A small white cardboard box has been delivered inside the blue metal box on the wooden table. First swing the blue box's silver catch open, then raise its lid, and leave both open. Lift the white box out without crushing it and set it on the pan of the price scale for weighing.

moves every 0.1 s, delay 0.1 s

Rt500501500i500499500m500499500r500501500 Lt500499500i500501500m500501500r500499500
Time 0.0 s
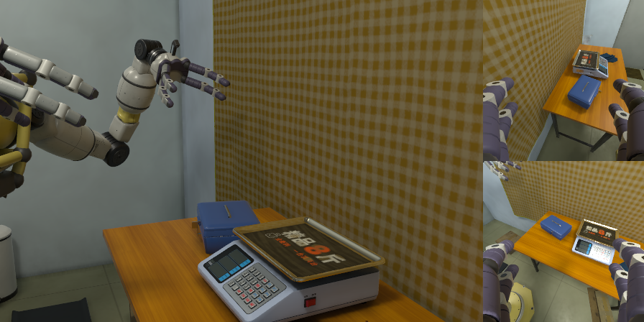C512 R406521502558556559575490435202t529383735i529616735m471616735r471384735e342561374 L457530696564543437429503430202t529617735i529383734m471383734r471617734e353597774

R507508509497500499500t500512500i500488500m500488500r500512500 L503507492502501501500t500488500i500512500m500512500r500488500
R518520524493499498500 L507517481505503503500i500512500m500512500r500488500
R526529535490498498500t500510499i500489499m500489499r500511499 L512525473507504505500t500490500i500511500m500511500r500489500
R527530537490498498500t500506499i500490499m500490499r500510499 L512527471507504505500t500494500i500511500m500511500r500489500
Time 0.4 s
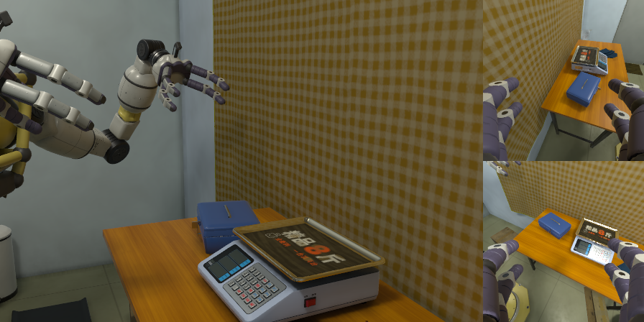C512 R411526508559558556576485437184t529395735i529605735m471605735r471395735e347561377 L459534691561549437427504432185t529605735i529395735m471395735r471605735e353594775

R526529536490498497500t500505500i500489500m500489500r500511500 L510526470506504504500t500495500i500511500m500511500r500489500
R527529536490498497500t500506500i500488500m500488500r500512500 L511526470506504504500t500494500i500511500m500511500r500489500
R528531538490498497500t500508500i500487500m500487500r500512500 L512527470506504504500t500493500i500511500m500511500r500489500e512481501
R527530537490498497500t500508500i500488500m500488500r500512500 L511526471506504504500t500492500i500511500m500511500r500489500e518487496
